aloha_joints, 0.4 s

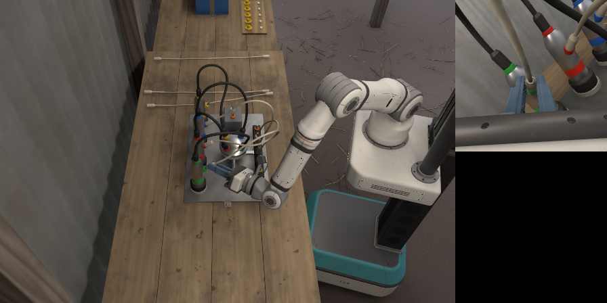R joints -51 54 104 67 -81 14, 602 352 983, 97 -24 1, -20 -80 -56, 14. Torso joints 531. Base. Camera 332 1122 2057, 18 -61 -77, -96 -28 0
[-0.894, 0.936, 1.811, 1.166, -1.418, 0.237, 0.13, 0.531, 0.000, 0.000, 0.000]

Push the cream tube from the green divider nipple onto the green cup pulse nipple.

[-0.867, 0.998, 1.727, 1.137, -1.390, 0.218, 0.00, 0.531, 0.000, 0.000, 0.000]
